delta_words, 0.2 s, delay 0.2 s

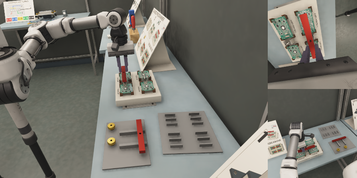R -78 370 795, 1 100 0, -100 1 -8, 17. Base. Camera 474, -4 52 86, 100 8 0

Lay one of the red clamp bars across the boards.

R down 2 tipaway 0 close 8 B500500500
